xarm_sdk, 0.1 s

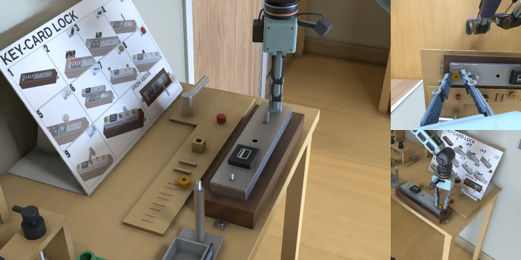R 342 -375 92, 0 0 -100, -9 100 0, 32. Base. Camera 282 592 668, 19 -80 -56, -98 -21 -3
arm.set_servo_cartesian([341.8, -374.7, 92.2, 180.0, -0.1, -174.8])
arm.set_gripper_position(198)
base.move(0.0, 0.0, 0.0)

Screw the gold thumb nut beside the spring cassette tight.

arm.set_servo_cartesian([342.4, -374.2, 92.0, 179.9, -0.1, -146.5])
